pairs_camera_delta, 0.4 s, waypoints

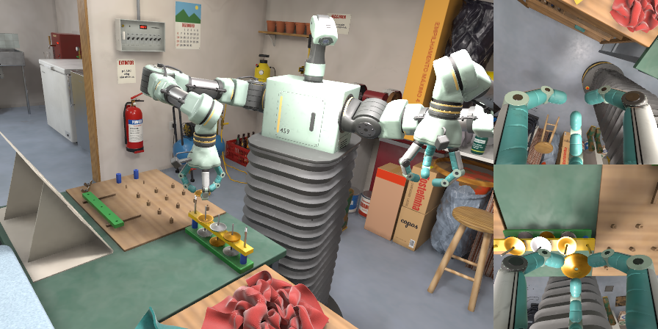R -125 83 1000, -8 93 37, -23 -38 90, 39, tips 0 -27 133, 24 14 133, -24 14 133. L 400 38 794, -7 93 36, -99 -3 -13, 31, tips 0 23 132, 20 -12 133, -20 -12 133. Base. Camera 1410, 8 -93 -36

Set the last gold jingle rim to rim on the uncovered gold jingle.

R: position x=+13 y=+7 z=-15 rotation rx=-0.4 ry=+0.0 rz=-0.1 grip=-15 thumb thumb_x=+0 thumb_y=+2 thumb_z=-1 index index_x=-4 index_y=-2 index_z=-2 middle middle_x=+4 middle_y=-1 middle_z=-1 | L: position x=+0 y=+0 z=+0 grip=+1 thumb thumb_x=+0 thumb_y=+0 thumb_z=+0 index index_x=+0 index_y=+0 index_z=+0 middle middle_x=+0 middle_y=+0 middle_z=+0 | base forward=+0 left=+0 turn_left=+0.0
